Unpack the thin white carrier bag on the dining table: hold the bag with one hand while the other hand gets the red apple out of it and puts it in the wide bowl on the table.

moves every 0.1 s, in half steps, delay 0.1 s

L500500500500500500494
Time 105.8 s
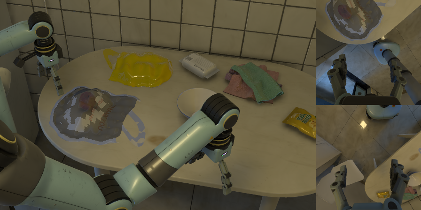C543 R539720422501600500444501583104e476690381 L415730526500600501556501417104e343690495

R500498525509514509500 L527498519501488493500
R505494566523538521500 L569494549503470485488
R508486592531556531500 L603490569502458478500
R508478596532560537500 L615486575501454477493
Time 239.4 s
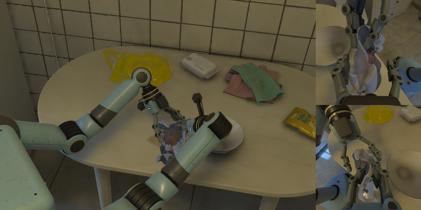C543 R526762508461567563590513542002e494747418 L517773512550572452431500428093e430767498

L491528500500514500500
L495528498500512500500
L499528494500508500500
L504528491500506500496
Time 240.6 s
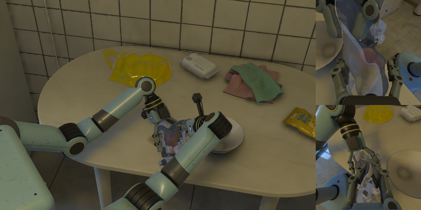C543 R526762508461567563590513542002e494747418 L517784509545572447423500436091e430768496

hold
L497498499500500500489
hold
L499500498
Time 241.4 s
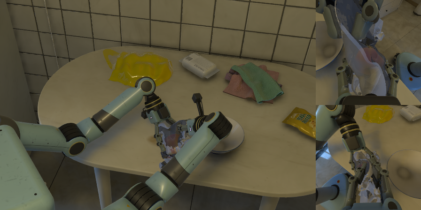C543 R526762508461567563590513542002e494747418 L517784509545572447423500436071e430768496

hold
hold
hold
hold
hold
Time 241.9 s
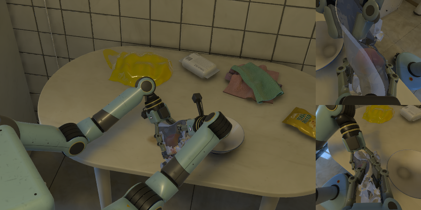C543 R526762508461567563590513542002e494747418 L517784510545572447423500436070e430768496

hold
hold
hold
R497498499500500500518
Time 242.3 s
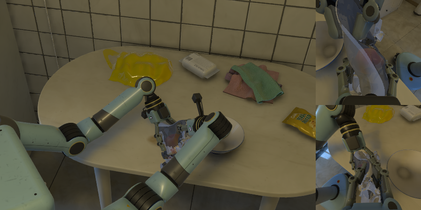C543 R526762508461567563590513542002e494747418 L517784510545572447423500436070e430768496

R496496497500500500539
R496496497
R496498497501500502540 L498498501
R497500495500500500537 L496496505
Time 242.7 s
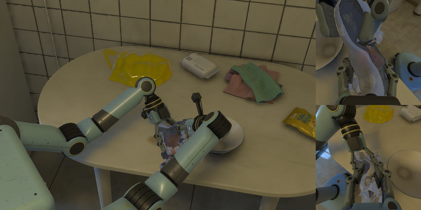C543 R525761508461567563590513542026e493747418 L517784510545572447423500436070e430768496

R498500492500500500535 L493496508
R500498491 L490494515
R503498489500500500518 L487494521
R504498486 L482494529
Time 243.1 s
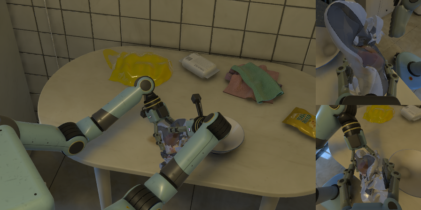C543 R525761506461567563590513542074e493748418 L516784511545572447423500436070e429768498

R505500484503498501510 L479494532
R502500487515496503500 L477494536
R500502491528494505506 L478492538
R497502495533492506500 L476492539
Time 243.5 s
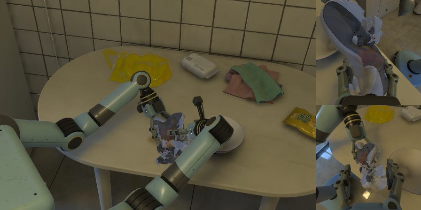C543 R526761504459564565589512544090e494751416 L512783518545572447423500436070e426767502

R496502497535492506506 L477492536
R496504497535492506500 L485496522
R497504495533492506500 L493496508
R500502496521496504500
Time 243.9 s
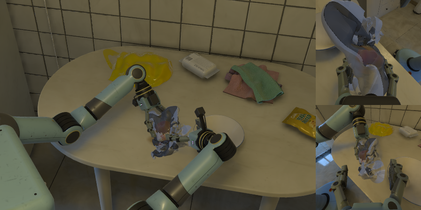C543 R525762503453546576586503551100e493759410 L508782525545572447423500436070e424765507

R499500498
hold
hold
hold
